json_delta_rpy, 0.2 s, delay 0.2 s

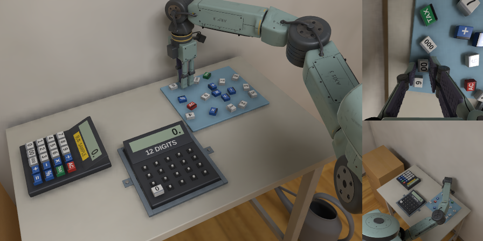R 859 119 855, 0 0 -100, -98 -21 0, 26. Base. Camera -9 459 1510, 70 -26 -67, -38 -92 -4

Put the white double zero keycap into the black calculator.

{"arm": {"grip": 0.14}}
